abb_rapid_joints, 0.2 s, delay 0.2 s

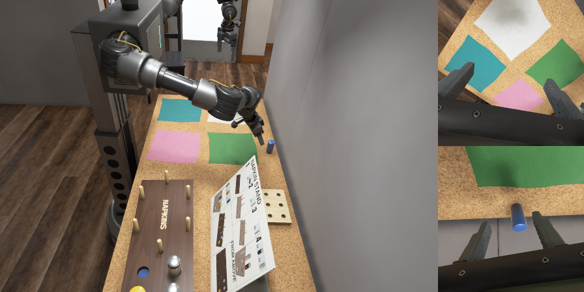R joints 76 12 -103 79 -53 -28 131, 615 -57 118, 39 15 -91, -34 94 1, 65. L joints 128 43 -119 129 -72 19 -152, 420 290 382, 0 0 -100, 57 -82 0, 110. Torso joints 869. Base. Camera 426 -1098 934, 0 76 -65, 100 5 6
T_ROB_R: MoveAbsJ [75.9,12.4,-102.8,79.3,-52.8,-27.6,130.6], vmax, fine, tool0;
T_ROB_R: g_MoveTo 65.2;
T_ROB_L: MoveAbsJ [127.7,42.8,-119.2,129.4,-71.5,19.4,-152.2], vmax, fine, tool0;
T_ROB_L: g_MoveTo 110.0;
Set_torso [868.8];
Set_base [0.0,0.0,0.0];

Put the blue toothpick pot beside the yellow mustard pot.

T_ROB_R: MoveAbsJ [74.3,3.2,-103.4,57.4,-48.1,-19.2,120.3], vmax, fine, tool0;
T_ROB_R: g_MoveTo 64.6;
T_ROB_L: MoveAbsJ [127.7,42.8,-119.2,129.5,-71.5,19.4,-152.1], vmax, fine, tool0;
